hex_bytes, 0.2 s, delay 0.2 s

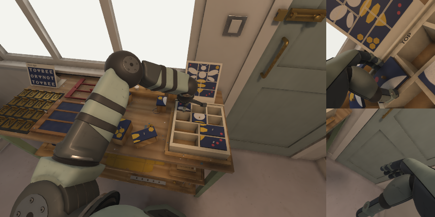R 484 369 104, 0 100 0, 44 0 90, 81, tips 13 -10 103, 18 89 104, 3 90 105, -11 90 102. L 112 546 496, -2 100 0, -16 0 -99, 50, tips 13 -8 104, 20 -71 106, 5 -71 106, -8 -36 47. Base. Head 26 49. Camera 631, 0 75 66, 100 0 0

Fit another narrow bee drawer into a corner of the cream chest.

80080080080080080000080080080080080080080080080080080080080080080080080080052A7FF81E8008017EA8008017E8802800800800800800800800800
